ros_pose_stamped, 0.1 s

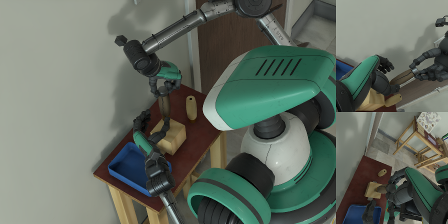R 471 -51 256, 4 16 -99, -27 -95 -16, 26, tips 15 26 125, 24 67 125, 6 67 126, -10 40 66, -21 39 60. L 463 1 189, 19 -98 0, -98 -19 -1, 48, tips 15 -15 124, 21 -78 126, 4 -79 125, -12 -79 122, -27 -81 109. Base. Camera -262 740 1493, 42 -46 -78, -80 -59 -9
right_pose: {position: {x: 0.4707, y: -0.0505, z: 0.2556}, orientation: {x: -0.987, y: 0.136, z: -0.009, w: 0.082}}
right_gripper: {position: 0.0263}
right_thumb: {thumb_x: 0.0148, thumb_y: 0.0258, thumb_z: 0.1247}
right_index: {index_x: 0.0239, index_y: 0.0669, index_z: 0.1253}
right_middle: {middle_x: 0.0065, middle_y: 0.0672, middle_z: 0.1257}
right_ring: {ring_x: -0.0101, ring_y: 0.0398, ring_z: 0.0662}
right_little: {little_x: -0.0212, little_y: 0.0389, little_z: 0.0597}
left_pose: {position: {x: 0.4628, y: 0.0013, z: 0.1890}, orientation: {x: 0.544, y: -0.451, z: 0.548, w: 0.448}}
left_gripper: {position: 0.0481}
left_thumb: {thumb_x: 0.0153, thumb_y: -0.0152, thumb_z: 0.1241}
left_index: {index_x: 0.0210, index_y: -0.0779, index_z: 0.1255}
left_middle: {middle_x: 0.0041, middle_y: -0.0786, middle_z: 0.1249}
left_ring: {ring_x: -0.0124, ring_y: -0.0789, ring_z: 0.1216}
left_little: {little_x: -0.0275, little_y: -0.0806, little_z: 0.1092}
base: {forward: 0.0000, left: 0.0000, turn_left: 0.000}

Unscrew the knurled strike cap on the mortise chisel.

right_pose: {position: {x: 0.4705, y: -0.0507, z: 0.2555}, orientation: {x: -0.996, y: 0.032, z: -0.001, w: 0.083}}
right_gripper: {position: 0.0228}
right_thumb: {thumb_x: 0.0148, thumb_y: 0.0248, thumb_z: 0.1247}
right_index: {index_x: 0.0239, index_y: 0.0619, index_z: 0.1253}
right_middle: {middle_x: 0.0065, middle_y: 0.0622, middle_z: 0.1257}
right_ring: {ring_x: -0.0102, ring_y: 0.0401, ring_z: 0.0655}
right_little: {little_x: -0.0209, little_y: 0.0388, little_z: 0.0597}
left_pose: {position: {x: 0.4627, y: 0.0013, z: 0.1891}, orientation: {x: 0.544, y: -0.451, z: 0.548, w: 0.448}}
left_gripper: {position: 0.0483}
left_thumb: {thumb_x: 0.0153, thumb_y: -0.0155, thumb_z: 0.1242}
left_index: {index_x: 0.0209, index_y: -0.0781, index_z: 0.1256}
left_middle: {middle_x: 0.0041, middle_y: -0.0791, middle_z: 0.1253}
left_ring: {ring_x: -0.0124, ring_y: -0.0785, ring_z: 0.1216}
left_little: {little_x: -0.0274, little_y: -0.0805, little_z: 0.1092}
